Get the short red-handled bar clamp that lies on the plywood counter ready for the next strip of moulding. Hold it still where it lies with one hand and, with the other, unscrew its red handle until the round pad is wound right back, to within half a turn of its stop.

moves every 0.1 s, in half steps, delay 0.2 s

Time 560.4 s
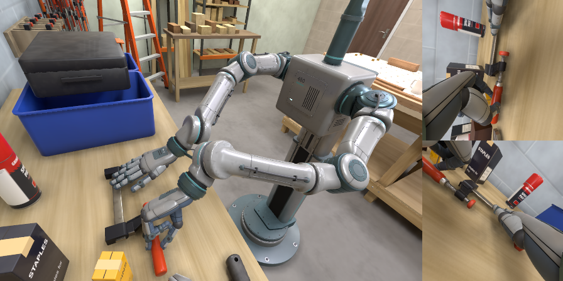C538 R465625347480598491411479460026t555604575i527641591m505649598r482642592l460620581e533558436 L481614300504582444600497504000t518461619i515432623m507467570r492472565l483469556e591588336

Rm500495505 L499504494510500478500t501485493i503519495
L502506497t500501500i500499500r500500501
Rm500494506 L502506497497500505500t500502500i500498500r500500501
Rm500493506 L502506497490500518500r500500499
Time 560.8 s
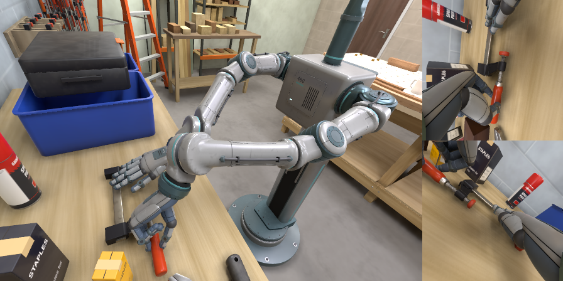C538 R465625347480598491411479460027t555604575i527641591m505650597r482642592l460620581e533558436 L481614301522585452597476501000t518462620i515431623m507467570r492472565l483469556e576573348

L504506498487500525500r500500499
Rm500492507 L507506500485500536500
Rm500496505 L508508503478500550500
Rm500497504 L509508504476500556500t497505502i500499500m499496516r499497513l499499513
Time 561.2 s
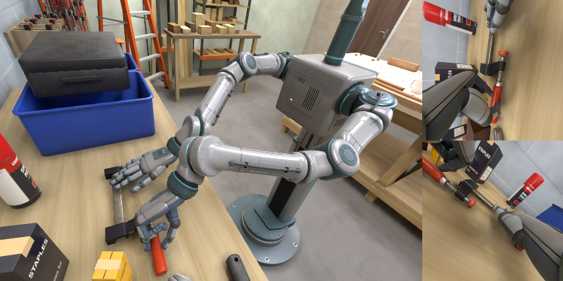C538 R465625347481598492411479460026t555604575i527641591m505650596r482642592l460620581e533559436 L481614300510584446599490503001t518464620i515428623m507467570r492472565l483469556e583581341

Rm499493508 L505504506479502551500t498500501i501505500m499497515r499497512e568570486
Rm500495506 L504502505485502536500t499488496i502517497m500498509r499498506l500499508e544558504
Rm500495507 L502502501492502519500t503473487i505531491m500501498r500500497l501500499
Rm500494507 Lt505466480i507540483l502500496
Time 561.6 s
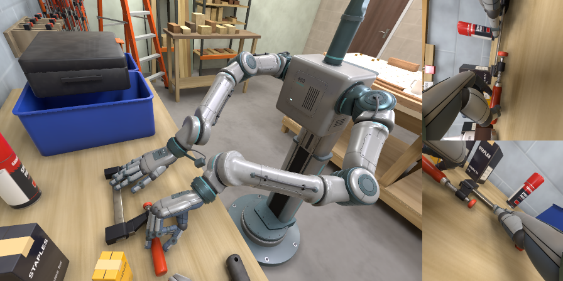C538 R465625347481598492411479460027t555604575i527641591m504650595r482642592l460620581e533559436 L482615300481572433596527502004t516466621i515429623m506465583r491470576l482469567e600596333

Rm500493509 Li506539484m500502496r500501496l502500496
Rm500491509 L497502501505500489500t503467480i505540483m500501496r500501496l501500496
L495498497512500472500m500501496r500501496l501500496
Rm501493508 L492498494518500456500m500501496r500501496l500500496
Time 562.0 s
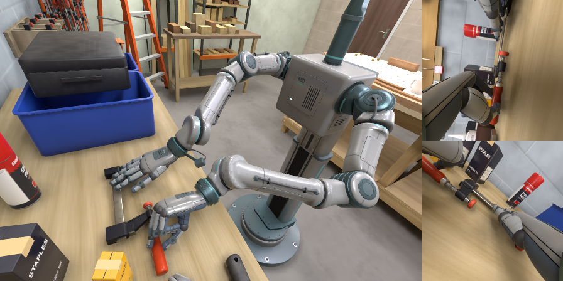C538 R465625347481598492411479460027t555604575i527641591m504651596r482642592l460620581e533558436 L482615300478570432595531501000t517463620i515432623m506467579r492470572l483469563e603600334

Rm500492508 L491496492522498447500m500501496r500501496l500500497
Rm500492509 L491498492523498445500m500501496r500500496l500500498
L493500493520500458500m500500496r500500496
L495502494516500467500t503470483i506539484
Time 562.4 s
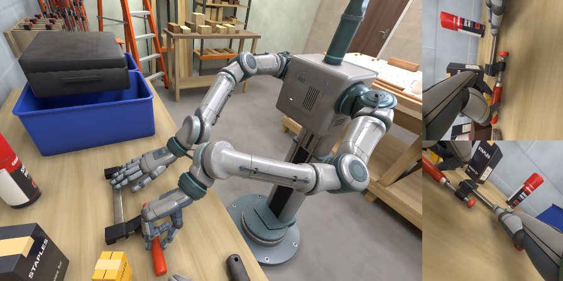C538 R465625347481598491411479460027t555604575i527641591m505650597r482642592l460620581e533558436 L481614300504582443600498504000t517462620i515431623m507468574r492472567l483469558e591588336

L499502494510500478500t501485493i503520495m500500499r500500499
L501504496t500501500i499500500m500500502r500500501
L501506496497500505500t500502500i500498500
L504506498490500518500i500499500r500500501
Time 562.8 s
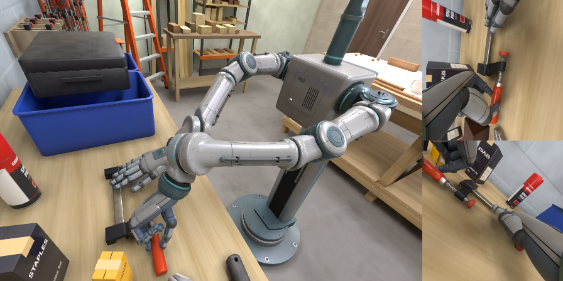C538 R465625347480598491411479460026t555604575i527641591m505650597r482642592l460620581e533558436 L481614301522585452597476501000t517462620i516431623m507468572r492471566l483469557e576574348

L506506499489500526500
L506506499485500536500e574556442
Rm500492508 L506506502478500550500
L507508507477502555500i500502500
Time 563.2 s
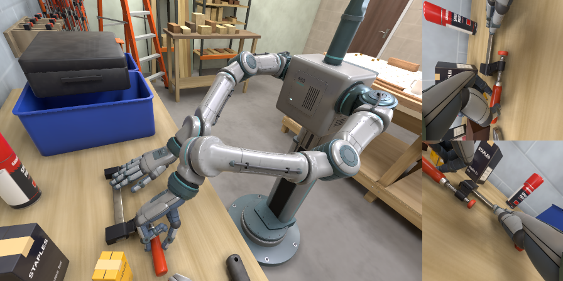C538 R465625347480598491411479460026t555604575i527641591m504650597r482642592l460620581e533558436 L482614300509584446600491503002t517464620i515428623m507468574r492472567l483469557e583581340

L504508508479502551500t498502501m500496513r499497510l499499513e570574487
L501504506485502536500t500492498i502514498m500497510r499498508l499499511e540566508
L501502503493502517500t502478490i504529492m500498505r500499503l500499506
L499502502497500505500t505466480i507541483m500501496r500501496l501500497
